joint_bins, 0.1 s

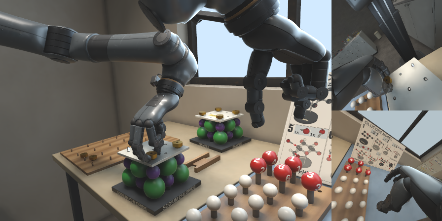R joints 47 111 -71 133 46 -48 86, 502 -400 244, 0 0 -100, 92 -40 0, 40, tips 17 8 124, 27 84 125, 6 44 75, -13 40 67. L joints 73 7 -71 65 107 -92 -101, 442 -126 128, 0 0 -100, 98 18 0, 24, tips 16 -29 123, 26 -70 124, 6 -69 125, -13 -41 58. Torso joints 734. Base. Camera 174 -570 329, 57 80 -20, 80 -59 -8

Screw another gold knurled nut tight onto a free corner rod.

128 128 128 128 128 128 128 105 128 128 128 128 128 128 128 128 128 128 128 128 120 144 129 152 120 154 169 63 128 128 128 128 129 128 128 128 128 128 128 128 128 128 128 128
